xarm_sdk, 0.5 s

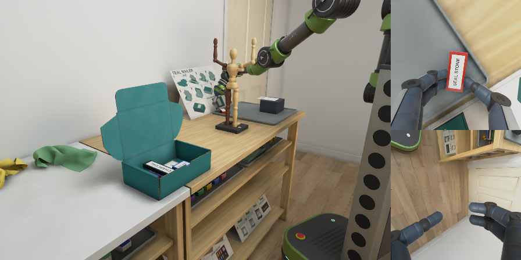R 213 -468 99, 59 14 -79, 73 32 60, 42, tips 0 -30 129, 12 29 131, -12 29 130. L 710 271 26, -16 1 -99, 31 95 -4, 25, tips 0 21 145, 12 -22 146, -12 -22 147. Base. Camera -602 1168 436, 83 -45 -32, -48 -88 -1
right.set_servo_cartesian([213.1, -468.1, 98.7, 142.7, 4.9, 109.9])
right.set_gripper_position(284)
right.move_thumb(0.0, -30.1, 129.2)
right.move_index(11.5, 29.3, 130.6)
right.move_middle(-11.5, 29.1, 130.4)
left.set_servo_cartesian([710.0, 271.0, 26.1, -177.8, -8.8, 161.9])
left.set_gripper_position(172)
left.move_thumb(0.0, 20.8, 145.0)
left.move_index(11.5, -21.6, 146.3)
left.move_middle(-11.5, -21.9, 146.6)
base.move(0.0, 0.0, 0.0)

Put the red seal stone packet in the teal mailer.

right.set_servo_cartesian([213.0, -468.2, 98.6, 142.6, 4.9, 109.9])
right.set_gripper_position(280)
right.move_thumb(0.0, -30.1, 129.1)
right.move_index(11.5, 30.1, 130.8)
right.move_middle(-11.5, 29.0, 130.4)
left.set_servo_cartesian([710.1, 271.5, 97.9, -168.3, -8.6, 160.4])
left.set_gripper_position(66)
left.move_thumb(0.0, 5.9, 139.6)
left.move_index(11.5, -8.4, 142.4)
left.move_middle(-11.5, -7.8, 142.6)
